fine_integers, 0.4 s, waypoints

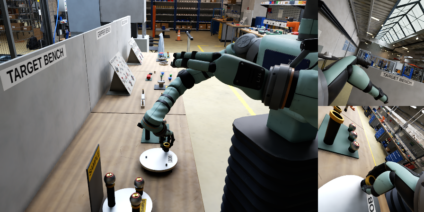R 348 -298 58, -3 -1 -100, -89 -45 3, 18, tips 14 24 104, 20 54 105, 5 55 105. L 483 241 569, 19 -96 -23, -92 -10 -38, 81, tips 13 10 103, 18 -89 104, 3 -89 105. Base. Camera 677 619 672, -28 -88 -39, -96 29 2
34813,-29837,5768,26544,-16285,-313,1800,1371,2378,10407,1999,5408,10497,509,5468,10505,48258,24058,56885,13232,-16136,14638,8060,1268,1026,10333,1783,-8897,10428,342,-8946,10526,0,0,0

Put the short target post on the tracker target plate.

34743,-29894,5695,17455,-25966,-449,281,1552,3812,10008,1886,4632,10298,474,4613,10230,48290,24027,56887,13241,-16163,14628,8060,1267,1024,10334,1784,-8896,10429,342,-8945,10527,6,7,3
